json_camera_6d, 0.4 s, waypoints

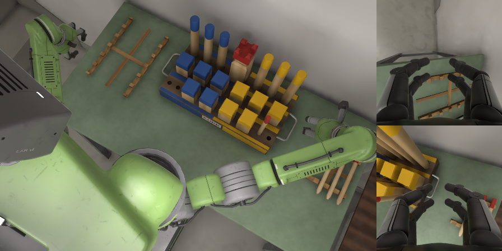R 393 0 1070, -5 -18 98, 98 16 8, 22, tips 18 -19 146, 18 19 146, -18 19 146, -18 -19 146. L -407 -297 1257, 5 -11 99, 51 -85 -12, 38, tips 18 27 147, 18 -27 147, -18 -27 147, -18 27 146. Base. Camera 1199, -2 -31 -95
{"right": {"position": [0.393, 0.000, 1.070], "rotation": [0.176, -0.970, -0.166, 0.983, 0.164, 0.084], "gripper": 0.022, "thumb": [0.018, -0.019, 0.146], "index": [0.018, 0.019, 0.146], "middle": [-0.018, 0.019, 0.146], "ring": [-0.018, -0.019, 0.146]}, "left": {"position": [-0.407, -0.297, 1.257], "rotation": [-0.861, -0.508, -0.012, 0.506, -0.855, -0.115], "gripper": 0.038, "thumb": [0.018, 0.027, 0.147], "index": [0.018, -0.027, 0.147], "middle": [-0.018, -0.027, 0.147], "ring": [-0.018, 0.027, 0.146]}, "base": [0.000, 0.000, 0.000]}

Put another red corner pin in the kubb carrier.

{"right": {"position": [0.460, 0.061, 1.105], "rotation": [0.393, -0.905, 0.162, 0.912, 0.362, -0.194], "gripper": 0.023, "thumb": [0.018, -0.020, 0.146], "index": [0.018, 0.019, 0.146], "middle": [-0.018, 0.020, 0.147], "ring": [-0.018, -0.019, 0.146]}, "left": {"position": [-0.408, -0.297, 1.257], "rotation": [-0.861, -0.508, -0.012, 0.506, -0.855, -0.115], "gripper": 0.038, "thumb": [0.018, 0.027, 0.147], "index": [0.018, -0.027, 0.147], "middle": [-0.018, -0.027, 0.147], "ring": [-0.018, 0.026, 0.146]}, "base": [0.000, 0.000, 0.000]}
